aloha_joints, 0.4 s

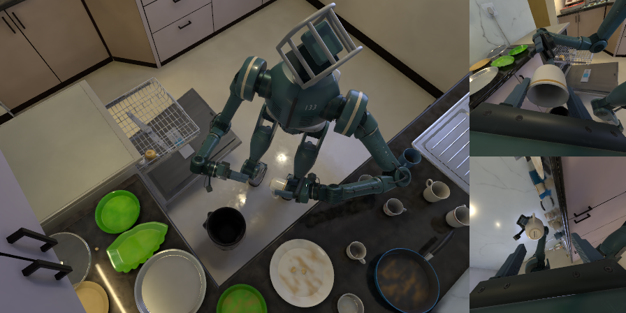R joints 18 16 -3 100 103 -95 -142, 406 -83 954, -15 98 -12, -19 -15 -97, 88. L joints 33 57 -42 123 110 -42 104, 388 67 982, 14 -94 -32, -88 3 -47, 67. Torso joints 366. Base. Camera 851 72 2158, -39 -18 -90, -41 91 0
[0.582, 0.997, -0.738, 2.155, 1.913, -0.737, 1.811, 0.61, 0.314, 0.274, -0.057, 1.738, 1.794, -1.663, -2.475, 0.80, 0.366, 0.000, 0.000, 0.000]

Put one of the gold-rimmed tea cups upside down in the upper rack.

[0.582, 0.997, -0.738, 2.155, 1.914, -0.738, 1.809, 0.52, 0.418, 0.111, -0.149, 1.601, 1.849, -1.674, -2.611, 0.80, 0.366, 0.000, 0.000, 0.000]
